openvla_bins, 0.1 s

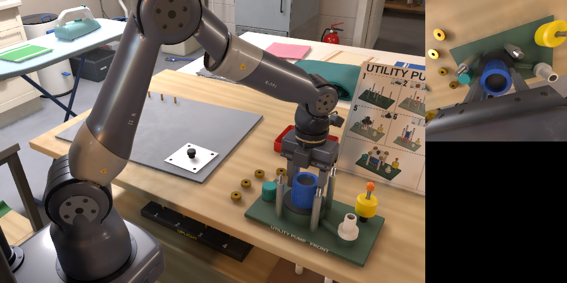R 209 99 881, 4 85 52, 82 27 -50, 58. Base. Camera 651, -4 -85 -53

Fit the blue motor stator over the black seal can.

128 128 128 128 128 128 176 128 128 128
